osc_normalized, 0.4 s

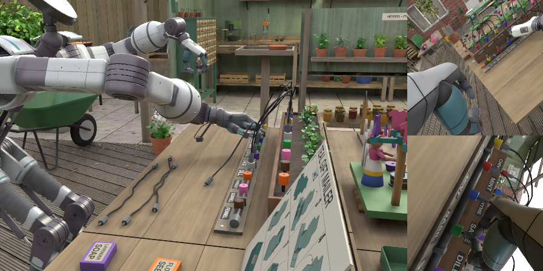R 908 80 90, 78 -59 -20, 60 80 0, 3, tips 24 41 133, 27 73 137, 9 55 79. L 564 556 237, -1 0 -100, -98 18 1, 10, tips 24 -37 133, 26 -80 135, 8 -54 93. Base. Camera 1030 -1326 499, -21 94 -28, 98 22 -1

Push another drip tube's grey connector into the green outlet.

[0.018, -0.009, 0.032, -0.014, -0.002, 0.000, 0.88, -0.001, 0.013, 0.004, 0.000, 0.014, 0.000, -0.006, -0.005, 0.075, 0.000, 0.000, 0.000, 0.000, 0.000, 0.000, 0.84, 0.000, 0.000, 0.000, 0.000, 0.000, 0.000, 0.000, 0.000, 0.000, 0.000, 0.000, 0.000]
